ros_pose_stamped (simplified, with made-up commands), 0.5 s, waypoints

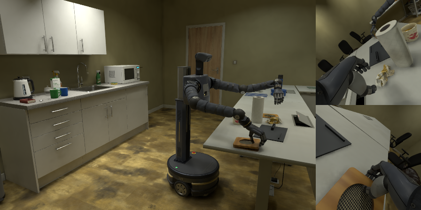R 664 -465 781, 5 11 -99, 98 19 7, 24, tips 15 27 124, 21 66 125, 4 66 125, -13 64 121, -27 64 109. L 676 235 914, 6 -24 -97, -21 95 -24, 53, tips 15 -13 125, 21 -80 126, 4 -81 126, -12 -81 122, -28 -83 109. Base. Camera 884 -1873 1320, -56 80 -22, 82 57 -2
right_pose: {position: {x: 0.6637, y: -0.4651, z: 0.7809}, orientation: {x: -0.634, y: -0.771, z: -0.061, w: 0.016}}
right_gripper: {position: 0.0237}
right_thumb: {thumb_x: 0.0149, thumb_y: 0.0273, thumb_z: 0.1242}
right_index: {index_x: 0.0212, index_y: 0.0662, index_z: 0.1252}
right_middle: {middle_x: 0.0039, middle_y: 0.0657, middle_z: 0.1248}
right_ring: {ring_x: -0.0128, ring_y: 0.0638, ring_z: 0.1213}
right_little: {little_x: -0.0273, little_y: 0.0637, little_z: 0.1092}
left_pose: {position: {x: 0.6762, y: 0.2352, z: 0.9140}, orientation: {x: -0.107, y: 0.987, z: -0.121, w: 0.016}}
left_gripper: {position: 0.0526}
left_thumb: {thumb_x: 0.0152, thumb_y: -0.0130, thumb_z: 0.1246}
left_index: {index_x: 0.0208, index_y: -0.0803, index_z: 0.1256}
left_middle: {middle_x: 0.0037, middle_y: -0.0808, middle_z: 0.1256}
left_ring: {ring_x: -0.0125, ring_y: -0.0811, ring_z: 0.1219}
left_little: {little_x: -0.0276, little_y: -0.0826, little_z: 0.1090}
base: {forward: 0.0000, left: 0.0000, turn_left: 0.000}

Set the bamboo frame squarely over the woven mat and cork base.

right_pose: {position: {x: 0.6556, y: -0.4652, z: 0.7972}, orientation: {x: -0.634, y: -0.771, z: -0.056, w: 0.012}}
right_gripper: {position: 0.0334}
right_thumb: {thumb_x: 0.0149, thumb_y: 0.0220, thumb_z: 0.1246}
right_index: {index_x: 0.0213, index_y: 0.0717, index_z: 0.1254}
right_middle: {middle_x: 0.0038, middle_y: 0.0717, middle_z: 0.1250}
right_ring: {ring_x: -0.0128, ring_y: 0.0698, ring_z: 0.1214}
right_little: {little_x: -0.0273, little_y: 0.0697, little_z: 0.1092}
left_pose: {position: {x: 0.6763, y: 0.2353, z: 0.9140}, orientation: {x: -0.107, y: 0.987, z: -0.121, w: 0.016}}
left_thumb: {thumb_x: 0.0152, thumb_y: -0.0131, thumb_z: 0.1246}
left_index: {index_x: 0.0213, index_y: -0.0808, index_z: 0.1258}
left_middle: {middle_x: 0.0039, middle_y: -0.0811, middle_z: 0.1255}
left_ring: {ring_x: -0.0124, ring_y: -0.0813, ring_z: 0.1219}
left_little: {little_x: -0.0273, little_y: -0.0834, little_z: 0.1095}
